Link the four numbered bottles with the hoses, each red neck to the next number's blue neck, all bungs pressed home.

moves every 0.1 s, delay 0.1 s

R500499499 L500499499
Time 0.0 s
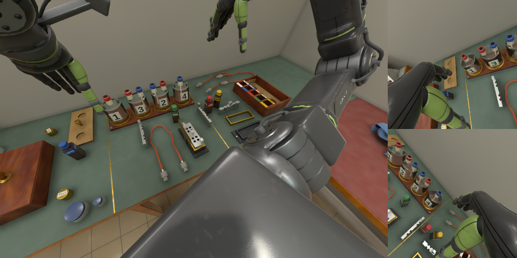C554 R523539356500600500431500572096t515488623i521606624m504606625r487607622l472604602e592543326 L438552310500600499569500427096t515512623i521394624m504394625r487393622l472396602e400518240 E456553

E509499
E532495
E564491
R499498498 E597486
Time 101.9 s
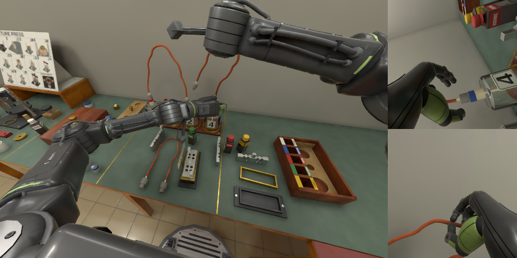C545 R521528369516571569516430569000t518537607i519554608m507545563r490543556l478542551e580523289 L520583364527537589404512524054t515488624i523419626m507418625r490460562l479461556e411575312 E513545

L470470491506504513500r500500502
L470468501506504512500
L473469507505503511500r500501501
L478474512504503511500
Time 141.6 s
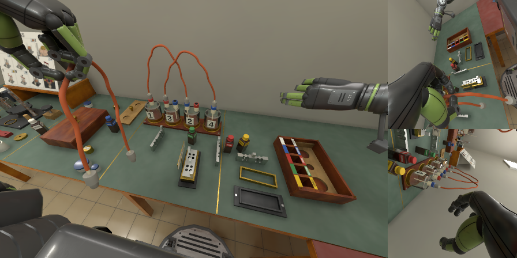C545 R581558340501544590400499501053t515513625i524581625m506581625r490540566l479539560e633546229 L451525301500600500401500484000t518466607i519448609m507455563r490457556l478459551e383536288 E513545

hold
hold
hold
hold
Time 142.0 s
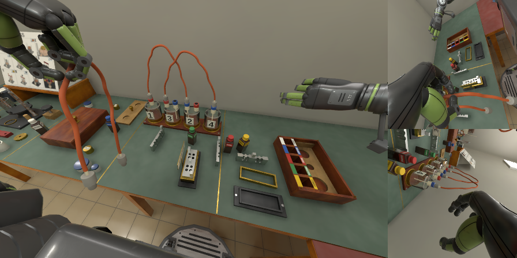C545 R581558340501544590400499501053t515513625i524581625m506581625r490540566l479539560e633546229 L451525301500600500401500484000t518466607i519448609m507455563r490457556l478459551e383536288 E513545

hold
hold
hold
hold
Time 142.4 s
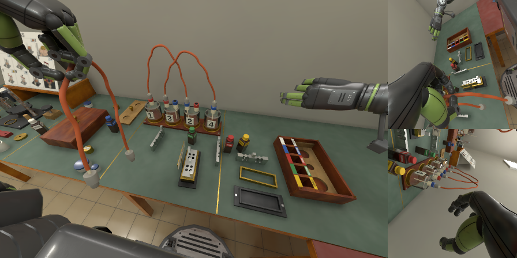C545 R581558340501544590400499501053t515513625i524581625m506581625r490540566l479539560e633546229 L451525301500600500401500484000t518466607i519448609m507455563r490457556l478459551e383536288 E513545

hold
hold
hold
hold
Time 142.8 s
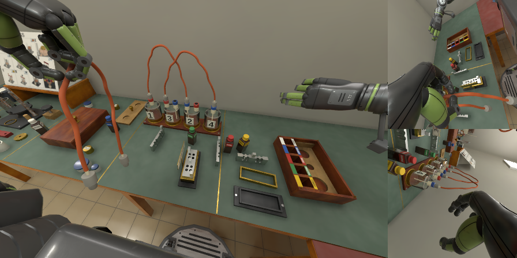C545 R581558340501544590400499501053t515513625i524581625m506581625r490540566l479539560e633546229 L451525301500600500401500484000t518466607i519448609m507455563r490457556l478459551e383536288 E513545

hold
hold
hold
hold
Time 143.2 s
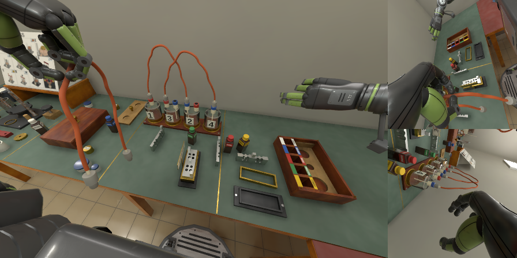C545 R581558340501544590400499501053t515513625i524581625m506581625r490540566l479539560e633546229 L451525301500600500401500484000t518466607i519448609m507455563r490457556l478459551e383536288 E513545

hold
hold
hold
hold
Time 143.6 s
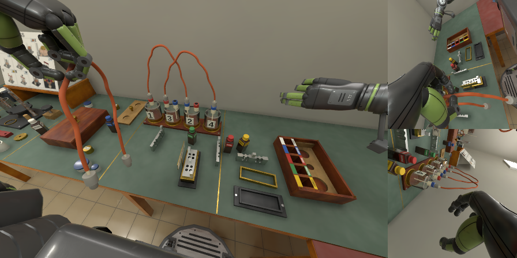C545 R581558340501544590400499501053t515513625i524581625m506581625r490540566l479539560e633546229 L451525301500600500401500484000t518466607i519448609m507455563r490457556l478459551e383536288 E513545

hold
hold
hold
hold
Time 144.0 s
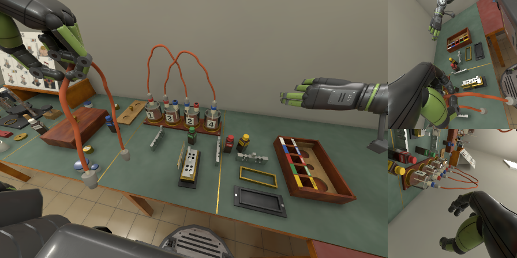C545 R581558340501544590400499501053t515513625i524581625m506581625r490540566l479539560e633546229 L451525301500600500401500484000t518466607i519448609m507455563r490457556l478459551e383536288 E513545

hold
hold
hold
hold
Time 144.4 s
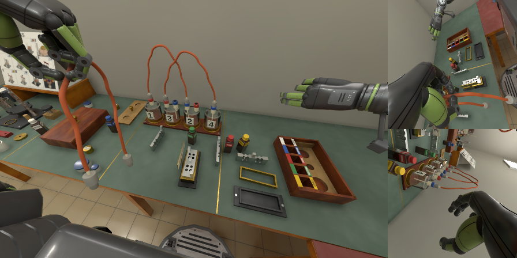C545 R581558340501544590400499501053t515513625i524581625m506581625r490540566l479539560e633546229 L451525301500600500401500484000t518466607i519448609m507455563r490457556l478459551e383536288 E513545

L501499504500499499500
L503498509501498498500
L505497514502497498500
R499500500 L506497519503495497500
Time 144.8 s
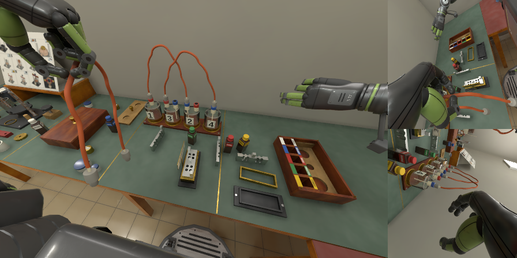C545 R581558340501544590400499501053t515513625i524581625m506581625r490540566l479539560e633546229 L451525304502600501402502482000t518466607i519448609m507455563r490457556l478459551e383536289 E513545

R493500500 L507497523504493496500
R485501500 L508496527504492496500
R476503501500500501500 L509496533505490495500e504497504
R468504501 L511495537506489494500
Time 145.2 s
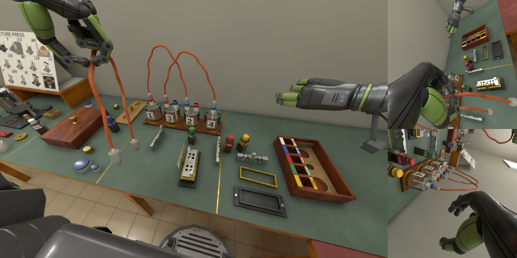C545 R577558341500544590400498501053t515513625i524581625m506581625r490540566l479539560e633545231 L455524315507600507404508472000t518466607i519448609m507455563r490457556l478459551e385536291 E513545

R459505502500501500500 L512494540507487493500
R453506503500502500500 L513495542507486492500
R451506503500501501500 L512495541507486492500
R453506502e489495533 L511496538507486493500
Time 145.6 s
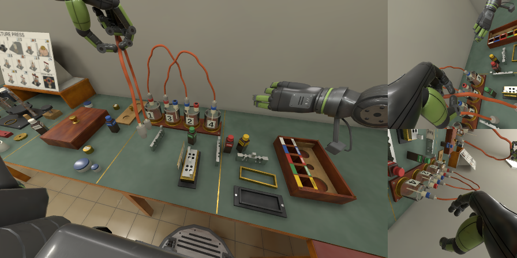C545 R558561342501544590400498502053t515513625i524581625m506581625r490540566l479539560e630539239 L461522334515597519413522455000t518466607i519448609m507455563r490457556l478459551e387536294 E513545

R453506502500501501500e488507538 L511495536508486492500
R452506503501502502500 L512495535509486492500
R450505504 L511496532509485492500
R450505504501501501500 L510496529508485492500
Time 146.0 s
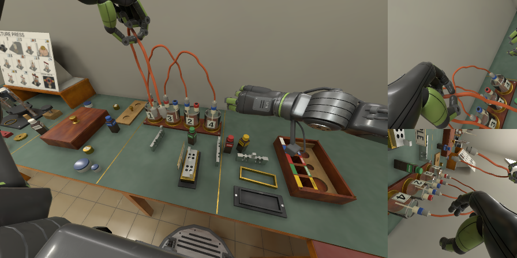C545 R536565343501544590400496503053t515513625i524581625m506581625r490540566l479539560e624540256 L466520351520592533428537441000t518466607i519448609m507455563r490457556l478459551e390537297 E513545

R450506504500502501500 L509496526508485491500e503500503
R450506505500502502500 L508497524508485491500e502500502
R451506505 L507497521508485492500
R451506506501501501500 L508498519508485492500
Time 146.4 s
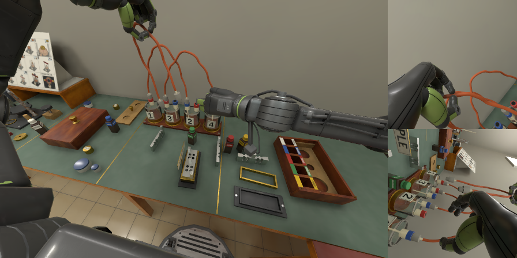C545 R514568346503544590400494506053t515513625i524581625m506581625r490540566l479539560e611545276 L470519363522585548448552432000t518466607i519448609m507455563r490457556l478459551e392537298 E513545

R452506507501501502500 L507498516508486493500
R451505508500501502500 L505498513507487494500
R451505510500502502500e454506525 L505498510506489494500
R453505511501502502500 L504498507505490494500
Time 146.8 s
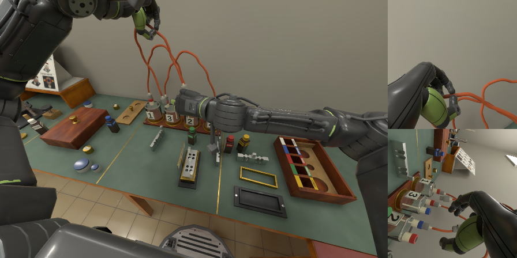C545 R492571349503544590401492508053t515513625i524581625m506581625r490540566l479539560e592550291 L473519371519577561469564430000t518466607i519448609m507455563r490457556l478459551e394538301 E513545

R459505513501502502500 L503499505504492496500t501494497
R467503514501501502500 L503498503504493497500
R478502514500501502500 L503499502503495497500
R488500512500501502500 L503499501502496498500
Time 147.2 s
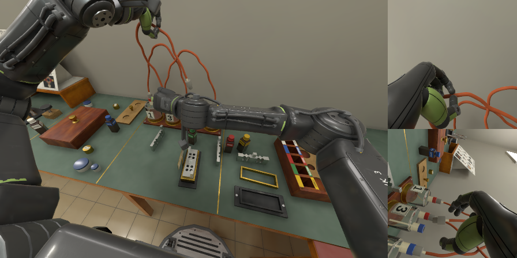C545 R475572356505544590401489511053t515513625i524581625m506581625r490540566l479539560e573553298 L474518374517572568481570431000t518466607i519448609m507455563r490457556l478459551e397538304 E513545

R495499507
R499499502
hold
hold
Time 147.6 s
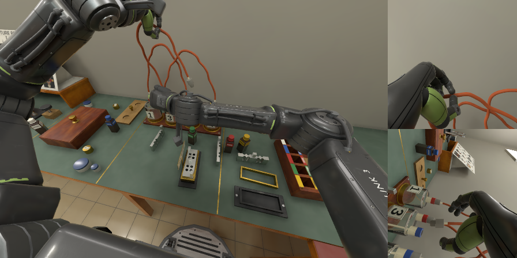C545 R472573359505544590401488511053t515513625i524581625m506581625r490540566l479539560e569554299 L474518375516571569484571431000t518466607i519448609m507455563r490457556l478459551e398538304 E513545

hold
hold
R502499498
L502498498
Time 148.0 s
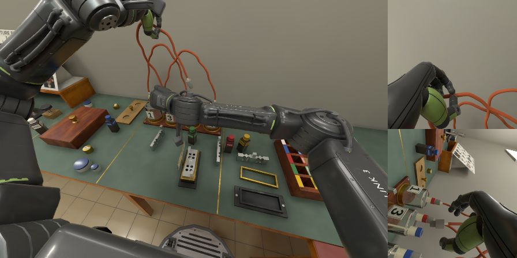C545 R472573359505544590401488511053t515513625i524581625m506581625r490540566l479539560e569554299 L474518375516571569484571431000t518466607i519448609m507455563r490457556l478459551e398538304 E513545

R502498498
hold
hold
hold
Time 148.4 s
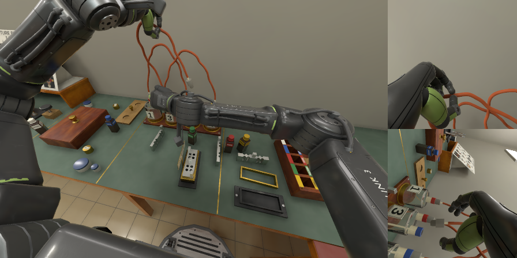C545 R473573358505544590401488511053t515513625i524581625m506581625r490540566l479539560e569554299 L474518375516571569484571431000t518466607i519448609m507455563r490457556l478459551e398538305 E513545

hold
R501499499
hold
hold
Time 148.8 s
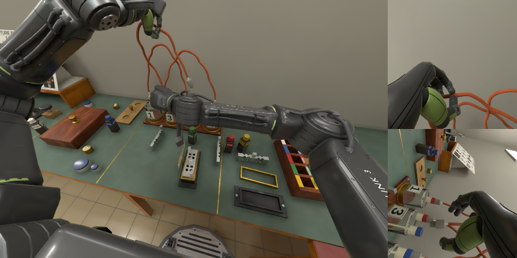C545 R473573358505544590401488511053t515513625i524581625m506581625r490540566l479539560e569554299 L474518375516571569484571431000t518466607i519448609m507455563r490457556l478459551e398538305 E513545

hold
hold
hold
hold
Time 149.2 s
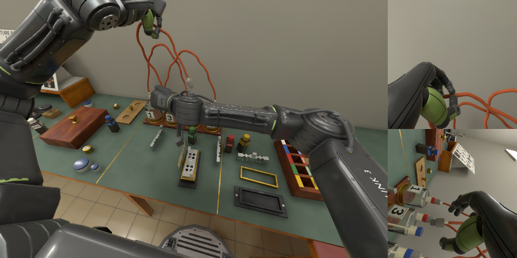C545 R473573359505544590401488511053t515513625i524581625m506581625r490540566l479539560e569554299 L474518375516571569484571431000t518466607i519448609m507455563r490457556l478459551e398538305 E513545

hold
hold
hold
hold
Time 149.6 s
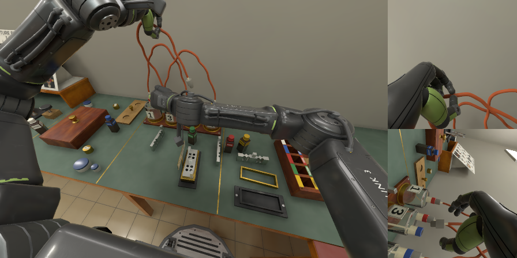C545 R473573359505544590401488511053t515513625i524581625m506581625r490540566l479539560e569554299 L474518375516571569484571431000t518466607i519448609m507455563r490457556l478459551e398538305 E513545

hold
hold
hold
hold
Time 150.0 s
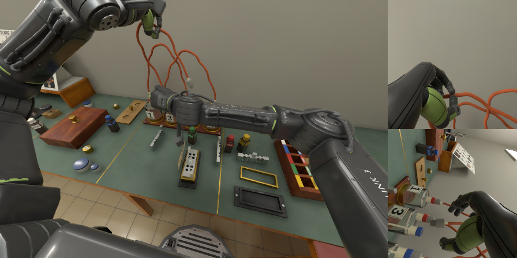C545 R473573359505544590401488511053t515513625i524581625m506581625r490540566l479539560e569554299 L474518375516571569484571431000t518466607i519448609m507455563r490457556l478459551e398538305 E513545

hold
hold
hold
hold
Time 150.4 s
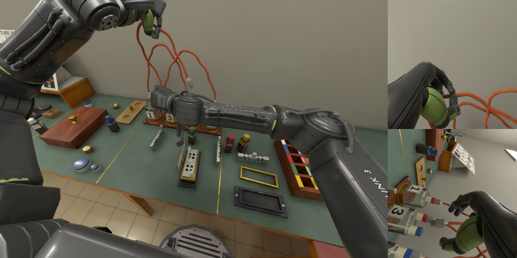C545 R473573359505544590401488511053t515513625i524581625m506581625r490540566l479539560e569554299 L474518375516571569484571431000t518466607i519448609m507455563r490457556l478459551e398538305 E513545

hold
hold
hold
hold
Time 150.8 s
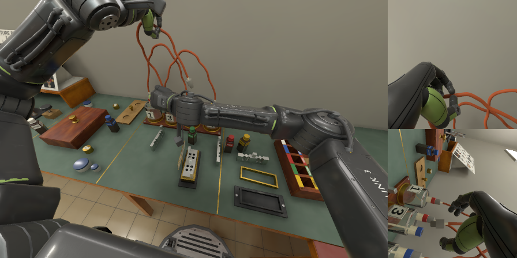C545 R473573359505544590401488511053t515513625i524581625m506581625r490540566l479539560e569554299 L474518375516571569484571431000t518466607i519448609m507455563r490457556l478459551e398538305 E513545

hold
hold
hold
hold
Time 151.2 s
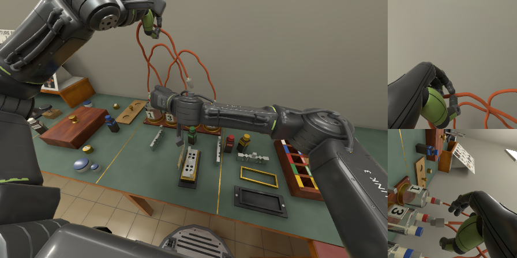C545 R473573359505544590401488511053t515513625i524581625m506581625r490540566l479539560e569554299 L474518375516571569484571431000t518466607i519448609m507455563r490457556l478459551e398538305 E513545

hold
hold
hold
hold
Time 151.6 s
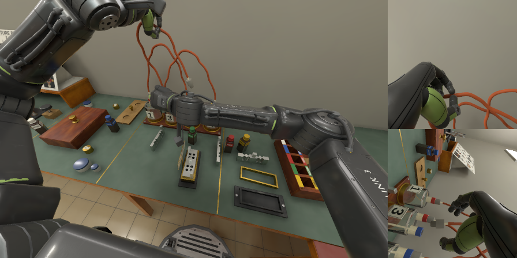C545 R473573359505544590401488511053t515513625i524581625m506581625r490540566l479539560e569554299 L474518375516571569484571431000t518466607i519448609m507455563r490457556l478459551e398538305 E513545

hold
hold
hold
hold
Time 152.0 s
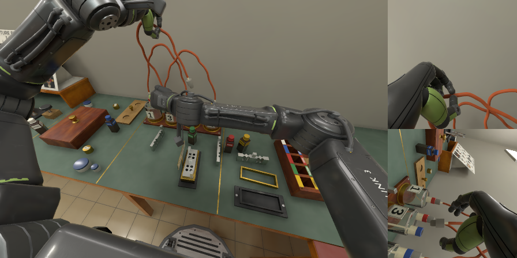C545 R473573359505544590401488511053t515513625i524581625m506581625r490540566l479539560e569554299 L474518375516571569484571431000t518466607i519448609m507455563r490457556l478459551e398538305 E513545

hold
hold
hold
hold
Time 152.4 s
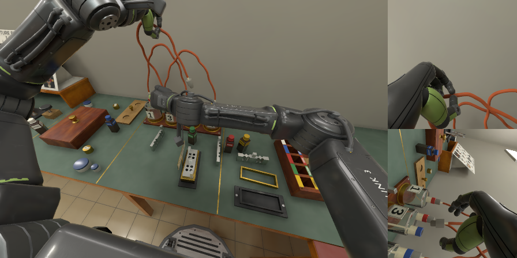C545 R473573359505544590401488511053t515513625i524581625m506581625r490540566l479539560e569554299 L474518375516571569484571431000t518466607i519448609m507455563r490457556l478459551e398538305 E513545

hold
hold
hold
hold
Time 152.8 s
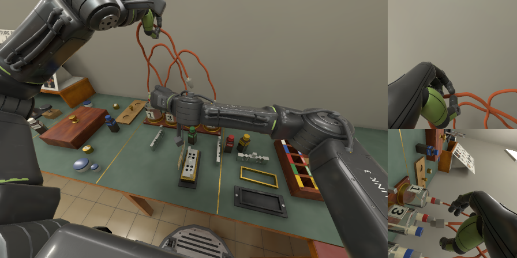C545 R473573359505544590401488511053t515513625i524581625m506581625r490540566l479539560e569554299 L474518375516571569484571431000t518466607i519448609m507455563r490457556l478459551e398538305 E513545

hold
hold
R500499499t500501500i500499500m500499500
R498500502501501498500t500505500i500495500m500495500
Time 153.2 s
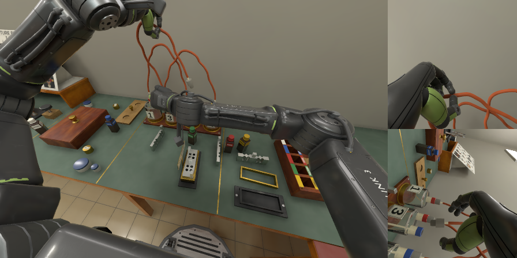C545 R473573359505544590401488511053t515513625i524581625m506581625r490540566l479539560e569554299 L474518375516571569484571431000t518466607i519448609m507455563r490457556l478459551e398538305 E513545

R495502505501500495500
R493505510501500493500t500505500i500495500m500495500
R493506514501500491500t500504500i500495500m500495500
R495507516502500490500t500504500i500495500m500495500
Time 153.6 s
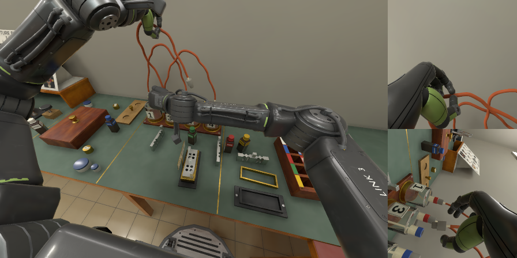C545 R470575362509542590401496512043t515518625i524575626m506575625r490540566l479539560e565552299 L474518375516571569484571431000t518466607i519448609m507455563r490457556l478459551e398538305 E513545

R498507516502500491500t500504500i500495500m500495500
R501505513501500493500t500504500i500495500m500495500
R502503509500500496500t500505500i500495500m500495500
R501501504500500498500t500505500i500495500m500495500
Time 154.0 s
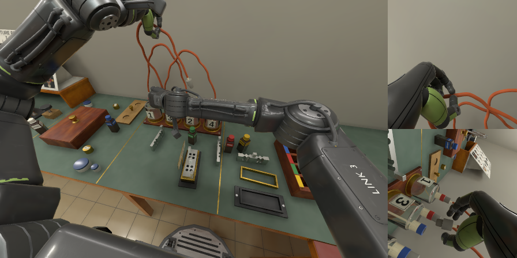C545 R470578369514539591401508512032t515522625i524569626m506569625r490540566l479539560e559549300 L474518375516571569484571431000t518466607i519448609m507455563r490457556l478459551e398538305 E513545

Rt500505500i500494500m500495500
Rt500505500i500494500m500495500
Rt500505500i500494500m500495500
Rt500503500i500494500m500498500
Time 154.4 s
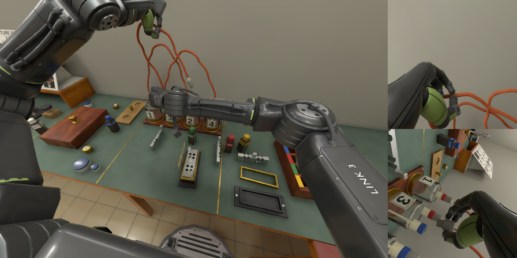C545 R469578370515539591401510512020t515528625i524562626m506563626r490540566l479539560e558549300 L474518374516571569484571431000t518466607i519448609m507455563r490457556l478459551e398538305 E513545

Rt500500499i500496500m500500499
R501499499t501512497i499496498m500495498r500500499l500500499
Rt502522493i498492496m500491496r500500497l500500497
Rt503529490i498489495m499487495l501500497
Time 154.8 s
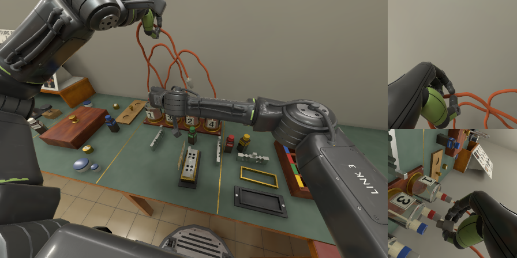C545 R469578370515539591401509512017t515529625i524560626m506562625r490540566l479539559e558549300 L474518374516571569484571431000t518466607i519448609m507455563r490457556l478459551e398538305 E513545

Rt502527490i498488495r500500497
R501499500t502525491r500500497l501501498
R503498505500500502500l500500498 L501500499
R506497512499500504500r500500497l500500498 L502502500
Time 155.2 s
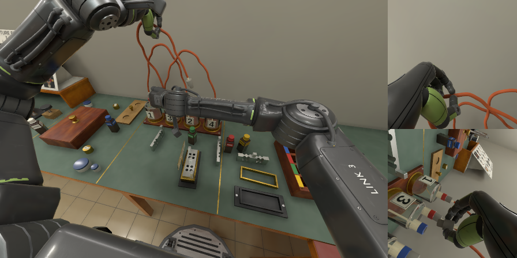C545 R470578371514539591401509512016t515530624i524559625m505562625r490540562l479540556e558549300 L474518375516571569484571431000t518466607i519448609m507455563r490457556l478459551e398538305 E513545

R510497521497500506500r500500497l500500498 L503504501
R511498527496500509500 L504505502
R511500526496500511500r500501497l500501498 L504507503
R509503520495500511500 L503509504e499502500
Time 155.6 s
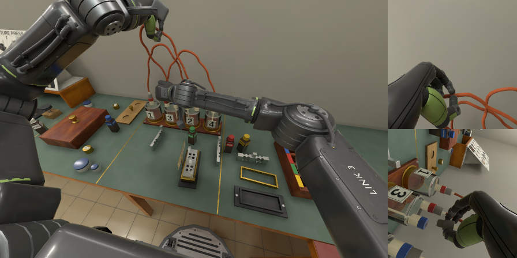C545 R473578381510545589401499512016t515530624i524559625m505562625r490540559l479540553e559551300 L475520376516571569484571431000t518466607i519448609m507455563r490457556l478459551e398539305 E513545

R506506512496500509500 L503510503
R503507505498500506500r499501499l500501499 L504509503
R501505501 L503508503
R501500499 L503506503
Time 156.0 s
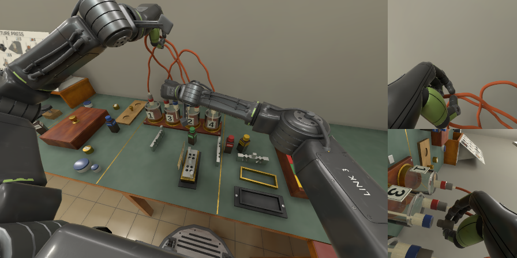C545 R475582386505550586401488512015t515530624i524559625m505562625r490541557l478541552e560555300 L476526378516571569484571431000t518466607i519448609m507455563r490457556l478459551e398541305 E513545

Rr500501499 L502504501
L502502500
hold
hold
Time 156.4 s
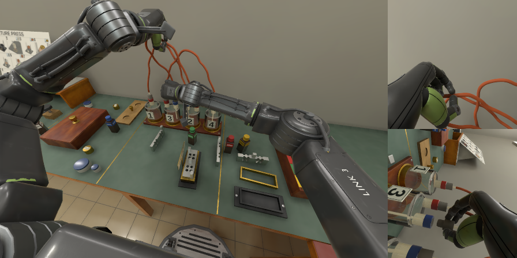C545 R475582386505550586401488512015t515530624i524559625m505562625r490542556l478542551e560556300 L477528379516571569484571431000t518466607i519448609m507455563r490457556l478459551e399542306 E513545

hold
hold
hold
R501502499499500498500
